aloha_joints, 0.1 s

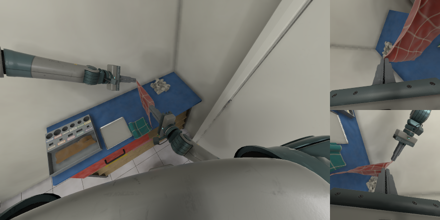R joints -7 19 -47 136 -33 -50 150, 473 -15 1072, 91 36 -21, 32 -28 91, 2. L joints 101 32 -135 101 8 -6 -158, 703 67 1078, 43 -63 -64, -65 28 -71, 2. Torso joints 898. Base. Head -12 58. Camera 122 -14 1609, 51 -11 -85, -21 -98 0
[1.758, 0.560, -2.352, 1.754, 0.147, -0.110, -2.765, 0.01, -0.115, 0.337, -0.819, 2.381, -0.580, -0.874, 2.615, 0.01, 0.898, 0.000, 0.000, 0.000, -0.210, 1.014]

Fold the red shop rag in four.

[1.699, 0.543, -2.322, 1.717, 0.135, -0.139, -2.759, 0.00, -0.129, 0.343, -0.799, 2.344, -0.575, -0.849, 2.625, 0.00, 0.898, 0.000, 0.000, 0.000, -0.210, 1.014]
